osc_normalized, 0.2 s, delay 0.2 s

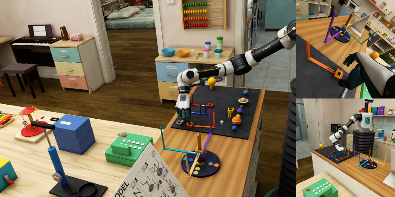R 455 -509 63, -5 8 -100, 80 59 1, 51, tips 15 14 124, 24 79 125, 7 80 125, -10 40 66, -22 39 60. Base. Camera 1293 483 894, -46 -76 -46, -81 57 -13

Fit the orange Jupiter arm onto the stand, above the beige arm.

[0.000, 0.000, 0.000, 0.000, 0.000, 0.000, -0.06, 0.000, 0.000, 0.000, 0.000, 0.000, 0.000, 0.000, 0.000, 0.000, 0.000, 0.000, 0.000, 0.000, 0.000, 0.000, 0.000, 0.000, 0.000]
